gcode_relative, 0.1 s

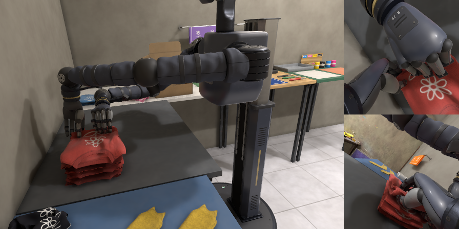R 550 30 86, -1 64 -77, -1 77 64, 8, tips 15 38 123, 20 61 126, 4 61 125, -12 57 122, -28 59 110. L 660 35 87, 5 64 -76, -7 76 64, 7, tips 17 -39 123, 20 -61 126, 4 -61 125, -13 -59 121, -28 -60 109. Base. Camera 484 847 457, -21 -90 -38, -97 25 -5

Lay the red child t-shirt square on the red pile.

T1 G91 G1 X0.2 Y-0.9 Z2.0 A0.0 B0.0 C-0.2 S26.8
T1 M100 (thumb) 0.3 -4.5 -0.3
T1 M100 (index) 0.4 3.0 -0.1
T1 M100 (middle) -0.2 3.2 -0.2
T1 M100 (ring) 0.3 2.6 0.3
T1 M100 (little) 1.1 4.8 0.1
T2 G91 G1 X0.0 Y-1.2 Z2.4 A0.0 B0.0 C0.0 S28.8
T2 M100 (thumb) -0.9 4.1 -0.1
T2 M100 (index) 0.1 -2.3 -0.5
T2 M100 (middle) 0.1 -2.3 0.0
T2 M100 (ring) -0.2 -1.5 0.0
T2 M100 (little) 0.9 -1.5 0.0
